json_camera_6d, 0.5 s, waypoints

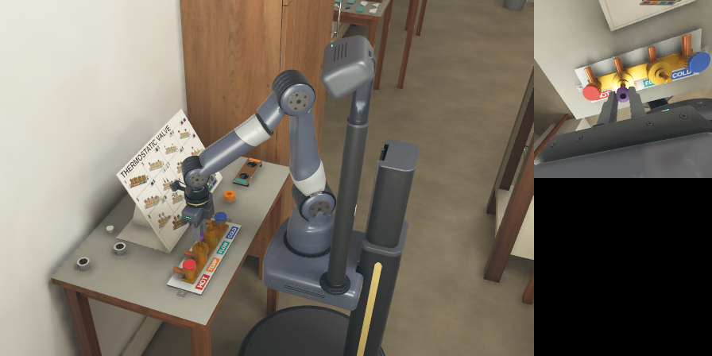R -199 163 1623, -3 81 59, 33 -55 77, 22. Base. Camera 1218, 3 -81 -59
{"arm": {"position": [-0.199, 0.163, 1.623], "rotation": [-0.943, -0.215, 0.253, 0.331, -0.551, 0.766], "gripper": 0.022}, "base": [0.000, 0.000, 0.000]}

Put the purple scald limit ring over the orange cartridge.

{"arm": {"position": [-0.200, 0.188, 1.640], "rotation": [-0.943, -0.214, 0.254, 0.331, -0.550, 0.767], "gripper": 0.013}, "base": [0.000, 0.000, 0.000]}
